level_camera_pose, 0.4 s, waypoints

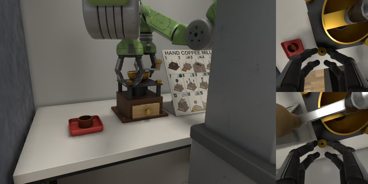R 35 131 853, 0 100 0, -99 0 -12, 20, tips 18 -17 147, 18 19 147, -18 15 146, -18 -14 146. L -28 131 655, 0 100 0, 99 0 14, 20, tips 19 17 147, 18 -18 147, -18 -13 146, -18 13 146. Base. Camera 287, 0 25 97, 100 0 0
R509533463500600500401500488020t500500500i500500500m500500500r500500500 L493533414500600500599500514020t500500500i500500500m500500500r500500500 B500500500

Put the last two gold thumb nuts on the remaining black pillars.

R512532463500600500412500547003t500509496i500487496m500491497r500509497 L490532414500600500590500456004t500496499i500506498m500502500r500498499
